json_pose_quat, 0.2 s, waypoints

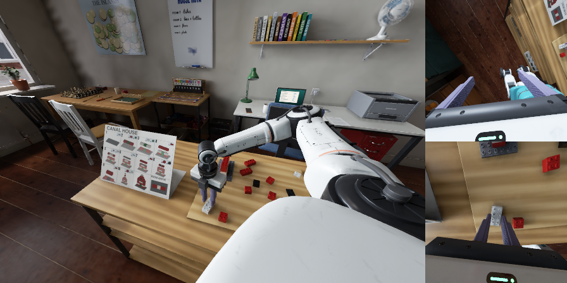R 379 -336 59, 0 0 -100, -98 -19 0, 29. L 358 257 494, 0 0 -100, 0 -100 0, 128. Base. Head -49 33. Camera 128 -68 598, 55 -64 -55, -76 -65 0
{"right": {"position": [0.379, -0.336, 0.059], "rotation": [0.002, 0.771, -0.637, -0.001], "gripper": 0.029}, "left": {"position": [0.358, 0.257, 0.494], "rotation": [0.000, 1.000, 0.001, 0.000], "gripper": 0.128}, "base": [0.000, 0.000, 0.000], "head": [-0.861, 0.578]}

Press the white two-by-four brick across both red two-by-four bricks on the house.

{"right": {"position": [0.380, -0.335, 0.048], "rotation": [0.002, 0.769, -0.639, -0.001]}, "head": [-0.859, 0.577]}
